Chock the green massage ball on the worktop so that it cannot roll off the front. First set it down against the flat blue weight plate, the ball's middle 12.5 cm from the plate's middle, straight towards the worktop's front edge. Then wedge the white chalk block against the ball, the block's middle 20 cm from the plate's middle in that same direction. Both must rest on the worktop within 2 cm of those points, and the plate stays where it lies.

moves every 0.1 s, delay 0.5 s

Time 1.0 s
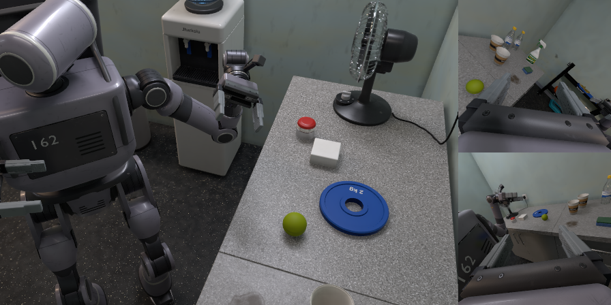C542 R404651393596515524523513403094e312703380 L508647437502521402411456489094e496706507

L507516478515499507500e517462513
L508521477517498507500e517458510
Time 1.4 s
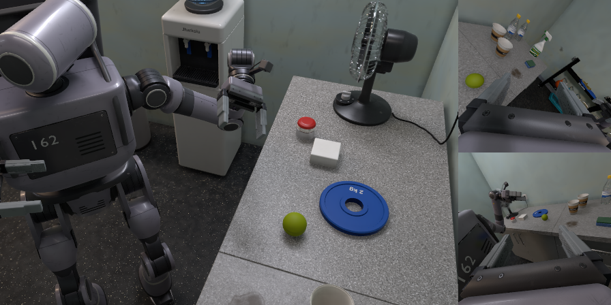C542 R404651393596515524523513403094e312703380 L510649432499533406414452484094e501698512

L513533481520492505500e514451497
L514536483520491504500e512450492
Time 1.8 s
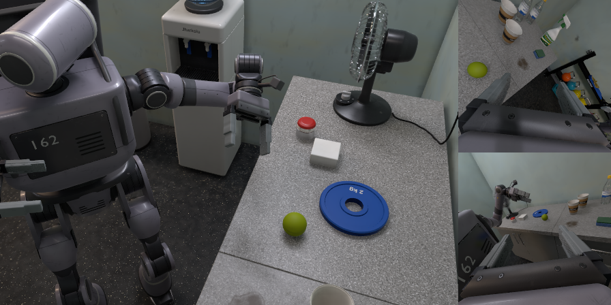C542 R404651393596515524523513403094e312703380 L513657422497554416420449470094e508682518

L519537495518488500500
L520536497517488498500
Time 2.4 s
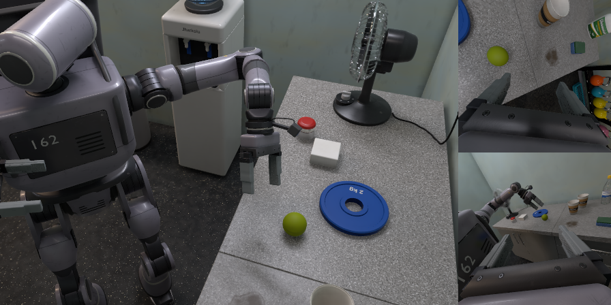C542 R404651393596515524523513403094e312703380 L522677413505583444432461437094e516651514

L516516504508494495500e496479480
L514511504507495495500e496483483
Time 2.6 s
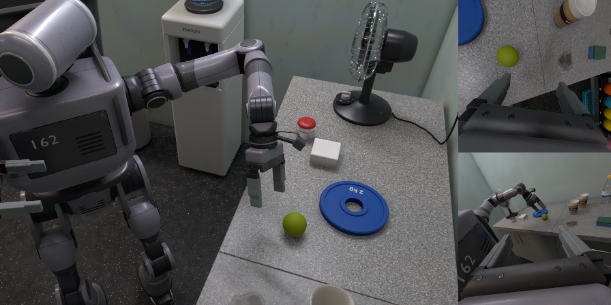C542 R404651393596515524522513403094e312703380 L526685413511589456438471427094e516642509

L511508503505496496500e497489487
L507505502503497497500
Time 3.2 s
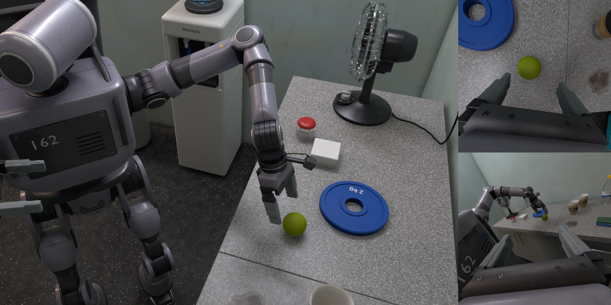C542 R404651393596515524523512403094e312703380 L539698416527594482451497413094e515626495

hold
L501502500
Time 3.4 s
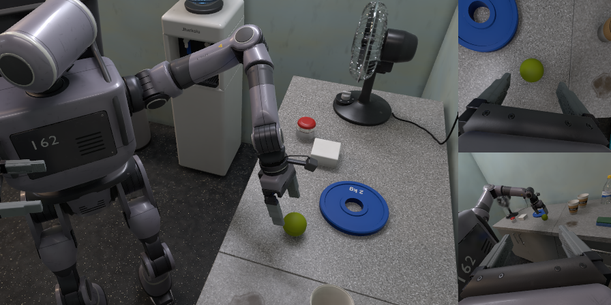C542 R404651393596515524523513403094e312703380 L540698416530594484452500412094e514624493

L505507501
L509514500
L511523498
L511528496500500500486
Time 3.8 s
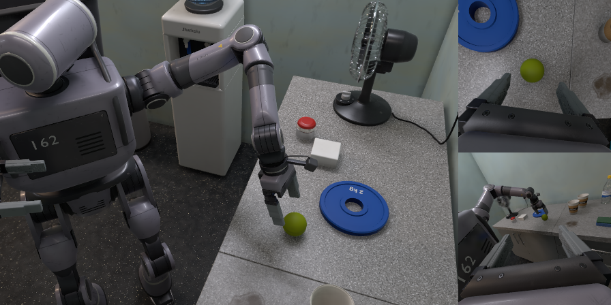C542 R404651393596515524523513403094e312703380 L540699416530594484452500412094e514624492

L509528496
L508524496
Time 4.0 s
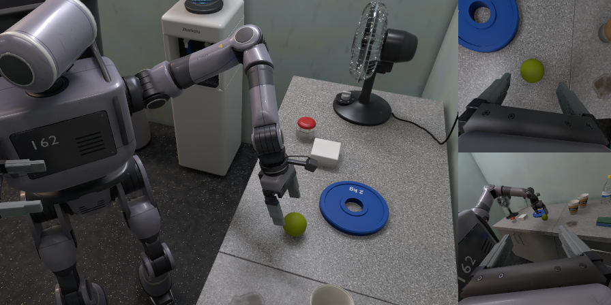C542 R404651393596515524523513403094e312703380 L540699416530594484452500412094e514625492

L506519497
L504514498
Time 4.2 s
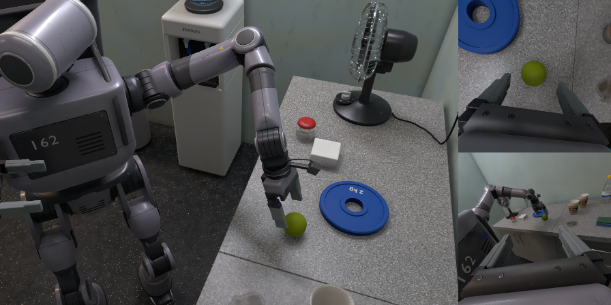C542 R404651393596515524523513403094e312703380 L542703416529594484452500412094e515626492

hold
hold
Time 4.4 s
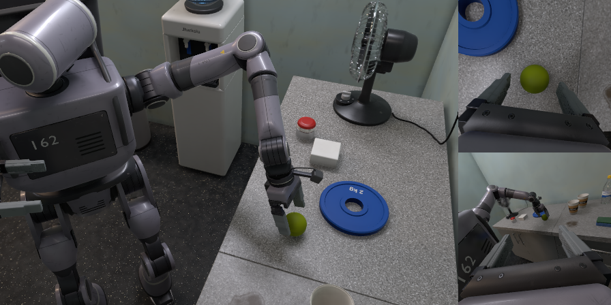C542 R404651393596515524523513403094e312703380 L545709415529594484452500412094e516627489

L500499500500500500475
L500500500
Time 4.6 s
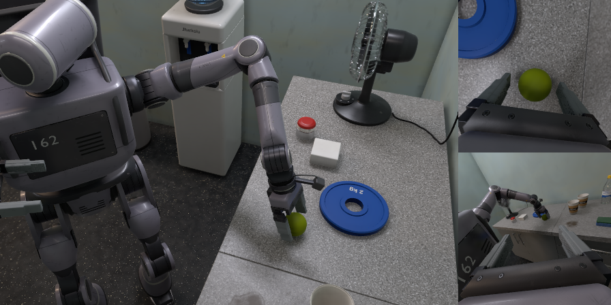C542 R404651393596515524523513403094e312703380 L546714414530594484452500412081e516629486

hold
hold
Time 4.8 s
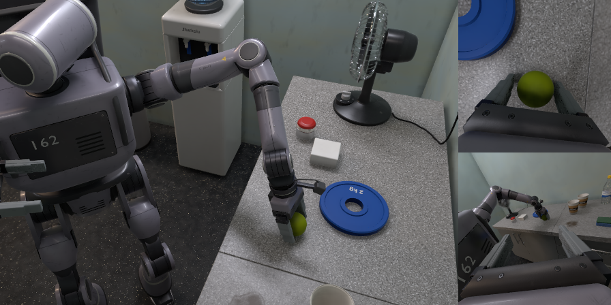C542 R404651393596515524523513403094e312703380 L547716414530594484452500412080e517630484

hold
L500493501500500500494
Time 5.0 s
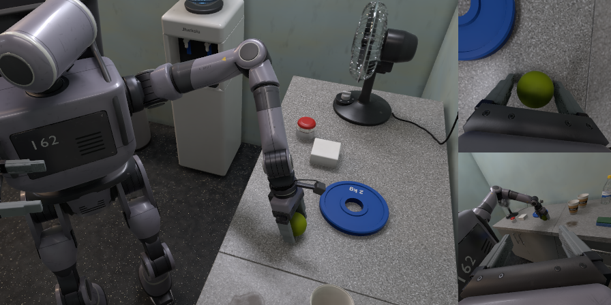C542 R404651393596515524523512403094e312703380 L547716414530594484452500412066e517630484

L502486504
L505479516500498499500
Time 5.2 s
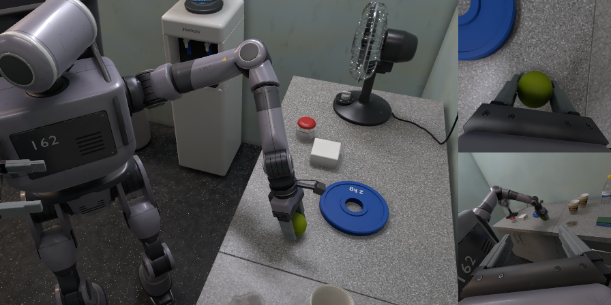C542 R404651393596515524523513403094e312703380 L547717414530594484452500412061e517630484

L508475528500496499500
L511479540500495500500
L514489547500494500500e499530554
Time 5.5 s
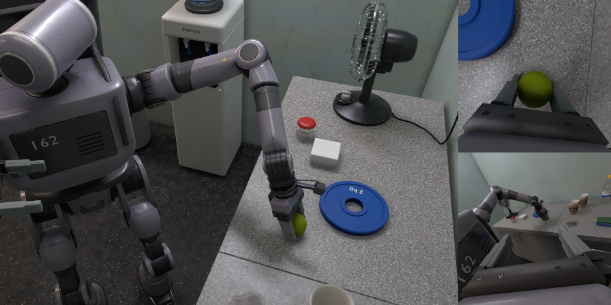C542 R404651393596515524523513403094e312703380 L547717414530594484452500412060e517630484

L513500541500494500500e499540547
L511506530501496500500e499537529
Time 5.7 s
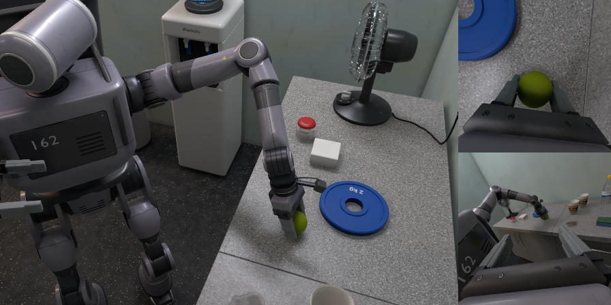C542 R404651393596515524523513403094e312703380 L548714415530594484452500412060e516629486

L510508523501497499500e497517517
L510509520501497499500e496497509
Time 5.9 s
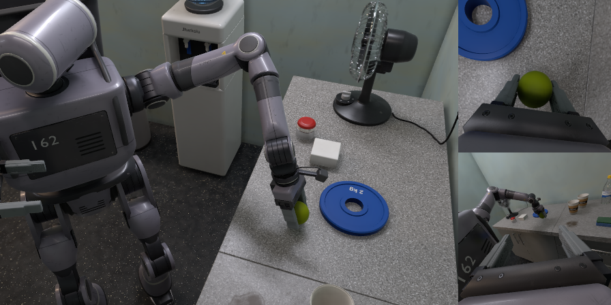C542 R404651393596515524523513403094e312703380 L549710419531594484454500411060e516629493

L510510515500497500500
L508511509500497500500
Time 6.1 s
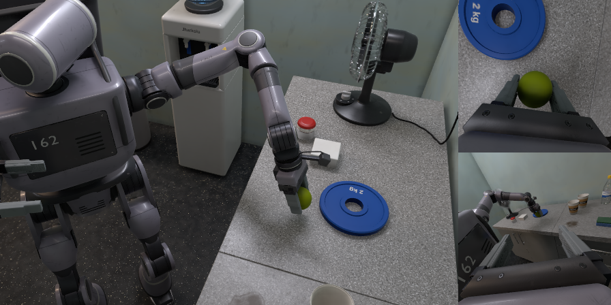C542 R404651393596515524523513403094e312703380 L552706430531594486459500409060e516635505

L505507504
hold
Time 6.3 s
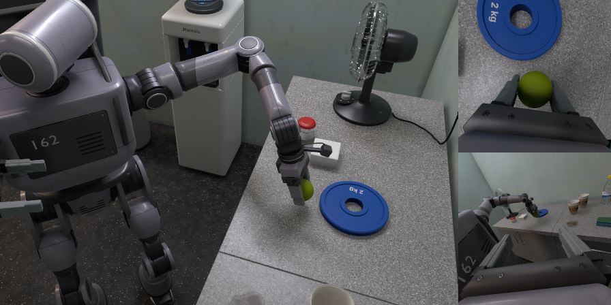C542 R404651393596515524523513403094e312703380 L554708437531594487461499408060e516643512

L500499500
hold
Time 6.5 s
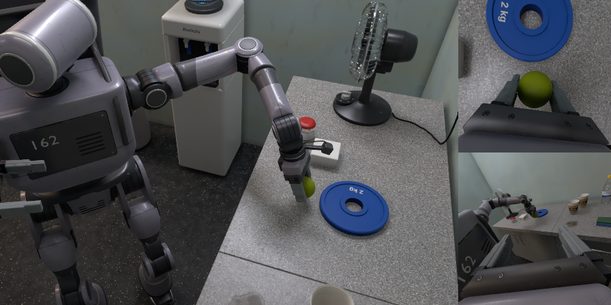C542 R404651393596515524523513403094e312703380 L556710441532594488463500407060e515643514

L500501500
L503505502
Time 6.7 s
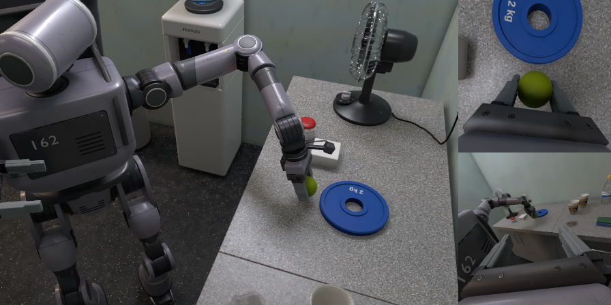C542 R404651393596515524523513403094e312703380 L558712443532594488465500406060e514642514

L505509503
L506508502
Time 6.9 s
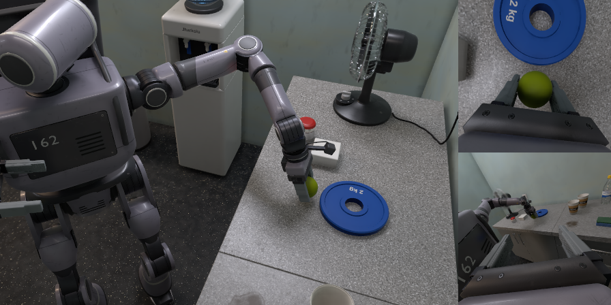C542 R404651393596515524523513403094e312703380 L558713444532594489466500406060e514643514

L505505500
L505503499
L505502499500500500534
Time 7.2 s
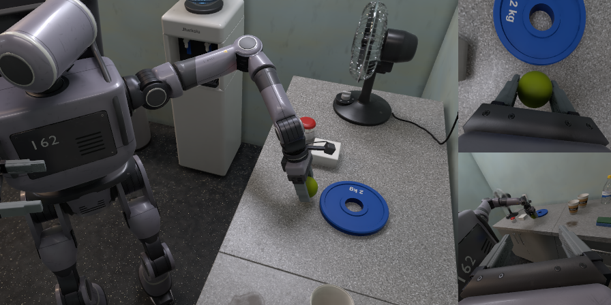C542 R404651393596515524523513403094e312703380 L558713443532594489466500406060e514643514

hold
hold
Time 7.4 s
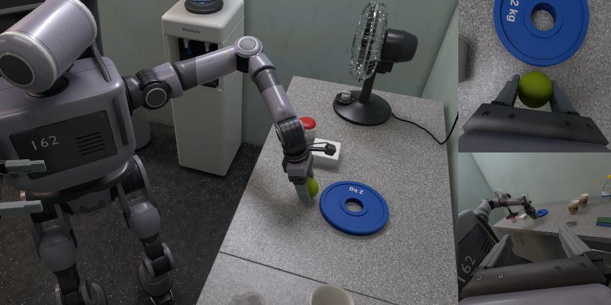C542 R404651393596515524523513403094e312703380 L559715444532594489466500406060e515644514

hold
hold
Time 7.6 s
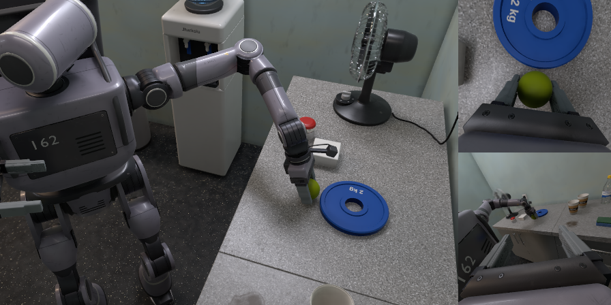C542 R404651393596515524523513403094e312703380 L560716444532594489465500406060e515646514

hold
L499498500
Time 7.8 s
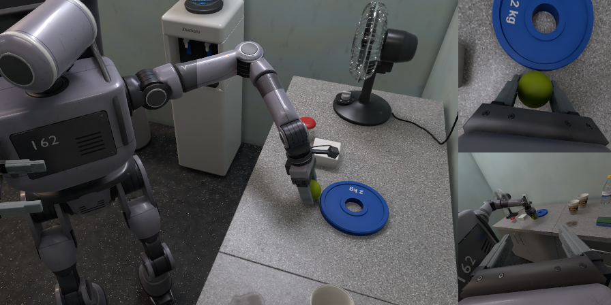C542 R404651393596515524523513403094e312703380 L561717444532594489466500406060e515648514

L498492501
L497483502
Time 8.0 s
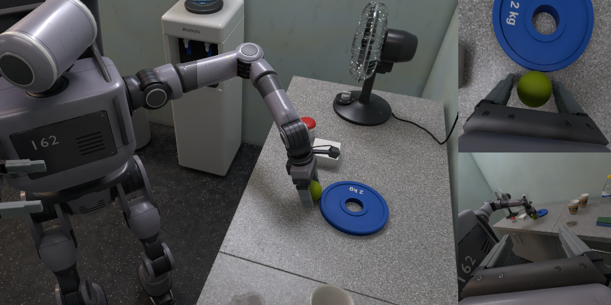C542 R404651393596515524523513403094e312703380 L561717444532594489465500406093e515648514

L495470504
L495463511
L501466524
